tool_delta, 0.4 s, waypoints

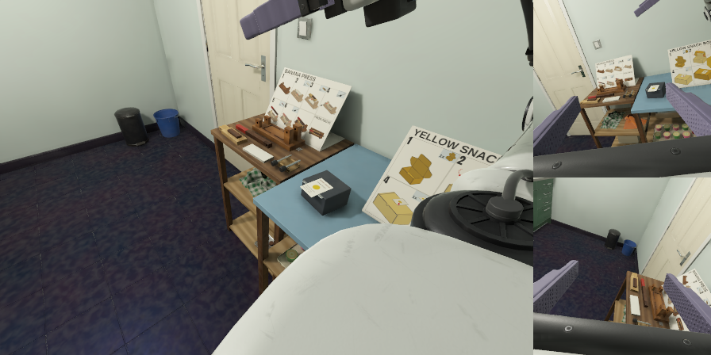R 32 19 401, -55 29 78, 77 -20 61, 128. L -346 165 52, 53 7 85, 83 15 -53, 128. Base. Head -55 38. Camera 571, 0 61 79, 100 0 0

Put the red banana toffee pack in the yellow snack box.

R499503495500500500500 L503503501500500500500 B421507407
